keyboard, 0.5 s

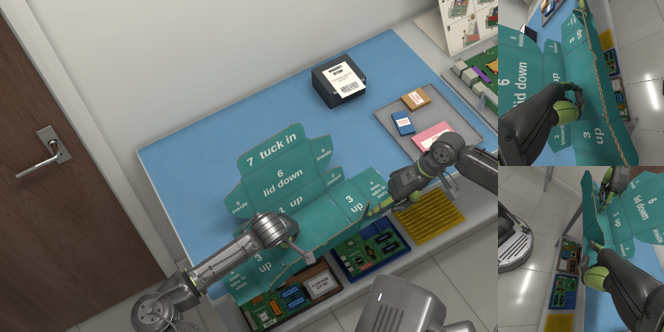R 226 1368 748, 12 99 0, -98 12 -12, 0, tips 32 82 89, 28 145 96, 5 40 64, -10 37 59, -22 38 55. L -104 1349 643, -33 94 -8, -52 -25 -82, 0, tips 33 -78 95, 29 -108 122, 6 -40 64, -10 -37 59, -22 -37 55. Base. Camera 2231, -11 83 55, 99 13 0

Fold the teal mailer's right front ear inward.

R> a66 r1 w9 q14 index -3 3 -5 L> a1 index 0 -1 0
